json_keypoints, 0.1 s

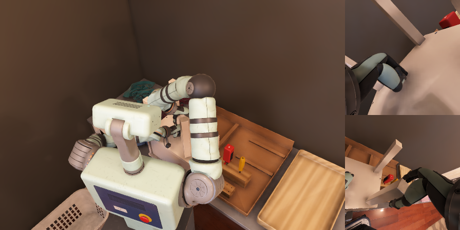R 376 -24 489, 0 -1 -100, 57 -82 0, 59, tips 12 3 105, 18 75 106, 3 75 105. L 508 47 243, 36 -21 -91, -78 46 -42, 0, tips 17 -37 68, 14 -43 105, 5 -36 63. Base. Camera -427 -367 1373, 65 32 -69, 36 -93 -9
{"right": {"points": [376.5, -23.0, 608.8, 353.7, 8.8, 488.6, 399.2, -56.1, 489.0], "thumb": [12.5, 3.2, 104.8], "index": [17.7, 75.4, 105.5], "middle": [3.4, 74.9, 105.1]}, "left": {"points": [464.6, 72.9, 351.7, 500.6, 52.0, 238.7, 516.2, 42.9, 247.1], "thumb": [17.3, -37.3, 67.9], "index": [13.9, -43.2, 105.4], "middle": [5.2, -36.2, 62.8]}, "base": [0.0, 0.0, 0.000]}

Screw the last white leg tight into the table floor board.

{"right": {"points": [378.2, -22.8, 608.3, 357.1, 6.2, 488.2, 398.8, -53.2, 488.5], "thumb": [12.5, 5.5, 104.8], "index": [17.7, 72.3, 105.5], "middle": [3.4, 69.9, 105.1]}, "left": {"points": [466.8, 72.9, 343.7, 501.6, 53.1, 230.2, 517.4, 43.9, 238.4], "thumb": [17.2, -37.4, 67.9], "index": [13.1, -44.3, 105.4], "middle": [4.8, -36.2, 63.4]}}
